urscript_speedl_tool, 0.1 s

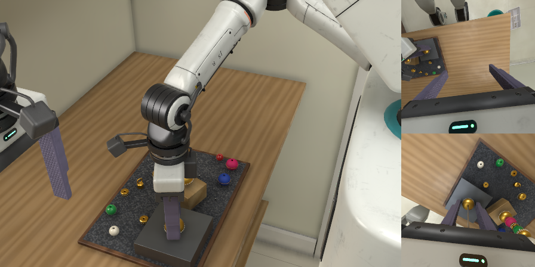R -54 628 558, 0 100 0, -3 0 100, 47. L -222 425 373, 0 100 0, -39 0 -92, 128. Base. Camera 692, 0 60 80, 100 1 0

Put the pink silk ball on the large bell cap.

speedl(in_tool([-0.001, 0.005, -0.159, 0.00, 0.00, 0.00]), a=5) # right
rq_move(162) # right
speedl(in_tool([0.000, 0.000, 0.000, 0.00, 0.00, 0.00]), a=5) # left
rq_move(0) # left
set_base([0.000, 0.000, 0.00])
